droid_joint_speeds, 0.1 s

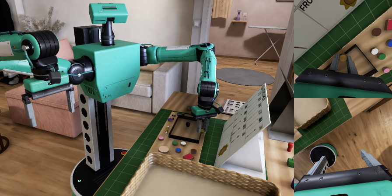R joints 1 112 13 103 115 -98 17, 445 -531 305, 0 0 -100, 0 -100 0, 110. L joints 99 24 -108 88 99 -76 32, 630 84 56, 0 0 -100, -50 -87 0, 25. Torso joints 537. Base. Camera 1054 -788 624, -61 68 -40, 74 67 1

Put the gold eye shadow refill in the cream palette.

[-0.01, 0.00, 0.00, 0.00, 0.00, 0.00, 0.00, 0.00, 0.04, 0.53, -0.06, 0.32, -0.08, 0.02, -0.38, 0.83, 0.001, 0.000, 0.000, 0.00]
